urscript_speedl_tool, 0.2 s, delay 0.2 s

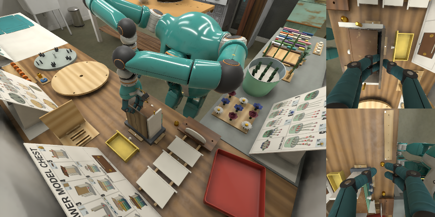R -138 482 635, 1 100 0, 64 -1 77, 17, tips 0 -18 146, 12 17 147, -12 16 147. L -112 480 410, 0 100 0, -65 0 -76, 1, tips 0 11 145, 12 -7 147, -12 -7 146. Base. Camera 668, 1 76 65, 100 -1 0

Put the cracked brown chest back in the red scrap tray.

speedl(in_tool([0.000, 0.000, 0.000, 0.00, 0.00, 0.00]), a=5) # right
rq_move(220) # right
set_thumb([0.000, 0.000, 0.000]) # right
set_index([0.000, 0.000, 0.000]) # right
set_middle([0.000, 0.000, 0.000]) # right
speedl(in_tool([0.142, 0.045, -0.038, 0.00, 0.00, 0.00]), a=5) # left
rq_move(255) # left
set_thumb([0.000, 0.000, 0.000]) # left
set_index([0.000, 0.000, 0.000]) # left
set_middle([0.000, 0.000, 0.000]) # left
set_base([0.000, 0.000, 0.00])
